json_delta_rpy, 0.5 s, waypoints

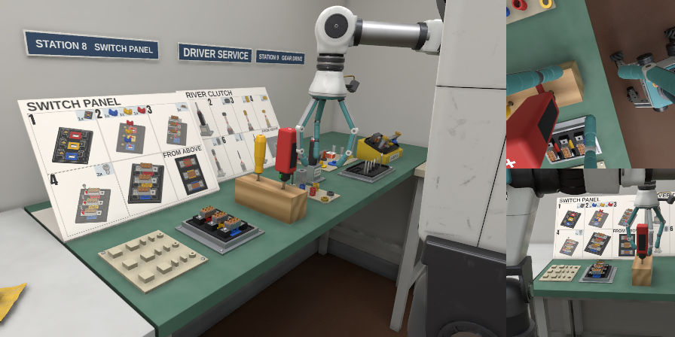R 324 -399 163, 0 0 -100, -58 82 0, 74, tips 0 -44 199, 37 22 200, -38 21 199. Camera 32 340 377, 52 -80 -30, -83 -55 4

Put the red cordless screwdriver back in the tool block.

{"done": true}
